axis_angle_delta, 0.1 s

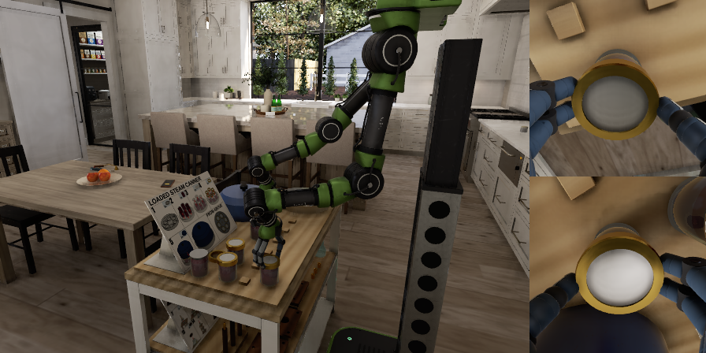R 565 -64 901, 2 2 -100, 40 92 2, 64, tips 0 -39 145, 12 42 146, -12 41 146. L 395 329 901, 1 2 -100, -38 -92 -2, 64, tips 0 40 144, 12 -41 146, -12 -42 146. Base. Camera 17 1293 1516, 36 -88 -29, -92 -38 0

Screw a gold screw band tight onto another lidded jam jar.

right position: -0.2 0.0 -0.3; rotation: -0.20 0.92 -0.35 0.7; gripper: 4.9; thumb: 0.0 2.6 -0.6; index: 0.0 -2.3 -0.3; middle: 0.0 -2.2 -0.3
left position: -0.2 -0.1 -0.4; rotation: -0.43 0.86 -0.29 0.5; gripper: 4.9; thumb: 0.0 -2.6 -0.6; index: 0.0 2.3 -0.4; middle: 0.0 2.3 -0.4
base: 0.0 0.0 0.0
